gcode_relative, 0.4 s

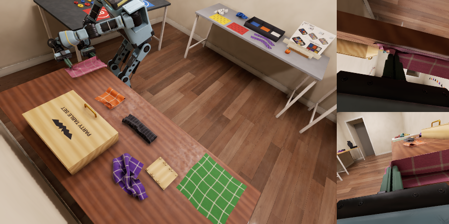R 370 165 28, -17 98 2, 98 17 0, 2. L 577 201 29, -16 90 -40, -98 -18 -1, 2. Base. Camera 822 1451 1005, -50 -41 -76, -78 60 19

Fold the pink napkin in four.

T1 G91 G1 X-0.4 Y-0.4 Z0.1 A0.2 B0.2 C0.0 S40.0
T2 G91 G1 X0.6 Y0.2 Z0.3 A0.1 B0.1 C-0.4 S40.1
